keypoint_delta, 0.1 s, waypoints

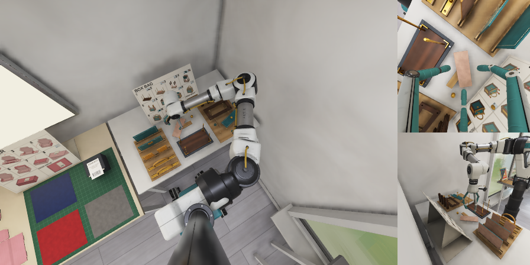R -154 1042 466, -4 100 -1, -59 -2 81, 76, tips 0 -44 200, 38 23 199, -38 23 200. Base. Camera 1159, 0 93 36, 100 0 0

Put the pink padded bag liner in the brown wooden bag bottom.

R494493487478499493529500510t500500500i500500500m500500500 B500500500
